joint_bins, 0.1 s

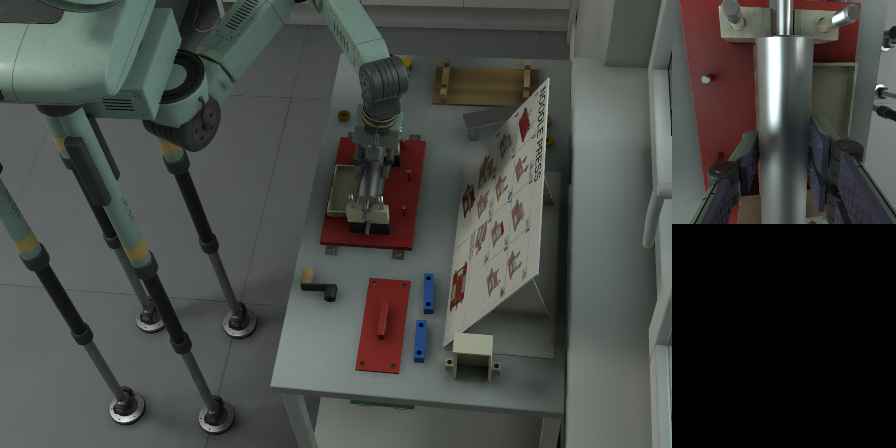R joints -65 104 80 124 65 95 30, 574 7 101, -15 0 -99, -99 0 15, 35. Torso joints 619. Base. Camera 840 -1179 1560, -17 57 -80, 98 15 -11

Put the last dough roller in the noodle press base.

128 127 129 128 129 127 128 54 128 128 128 128
